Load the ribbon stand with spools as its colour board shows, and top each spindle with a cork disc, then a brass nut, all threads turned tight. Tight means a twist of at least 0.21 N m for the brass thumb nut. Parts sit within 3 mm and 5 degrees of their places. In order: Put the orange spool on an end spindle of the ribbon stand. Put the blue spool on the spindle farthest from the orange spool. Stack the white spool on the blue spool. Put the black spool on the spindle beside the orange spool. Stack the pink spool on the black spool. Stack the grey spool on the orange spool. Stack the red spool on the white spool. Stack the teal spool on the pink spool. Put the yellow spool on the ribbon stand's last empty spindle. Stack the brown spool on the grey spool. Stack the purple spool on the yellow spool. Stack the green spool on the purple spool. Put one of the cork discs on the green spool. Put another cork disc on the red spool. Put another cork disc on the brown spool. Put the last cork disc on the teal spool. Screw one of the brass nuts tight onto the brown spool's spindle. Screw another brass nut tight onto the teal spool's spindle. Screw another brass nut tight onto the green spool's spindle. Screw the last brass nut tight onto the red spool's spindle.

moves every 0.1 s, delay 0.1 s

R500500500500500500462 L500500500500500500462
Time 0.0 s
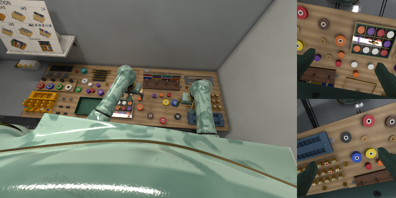C564 R556667320501600500401501514110e551610247 L470664334499600500401499514110e440609269

R502497504502496500500 L499497504501503500500
R506492511504491499500 L497493510503509500500
R508488516505488498500 L496490513505512500500
R508488517505486498500 L496490514505513501500
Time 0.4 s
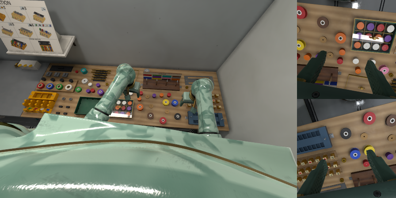C564 R558664324502600505400502503072e554610248 L470661337499600504403498525072e438609271

R509485519506483497500 L494488517506516502500
R510481523508479496500 L493485520507520502500
R513476528510474494500 L492480524508525503500
R514471531510469492500 L491476528509530504500
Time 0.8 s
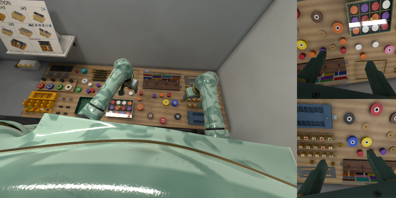C564 R562656334505598517405510472072e563609252 L467655346499599514415491552072e432607277

R515466533511464489500 L489472530511534506500
R514463533511461487500 L489469531512537508500
R513461531510459485500 L488466530512540511500
R513459529510457483500 L488463529512543514500
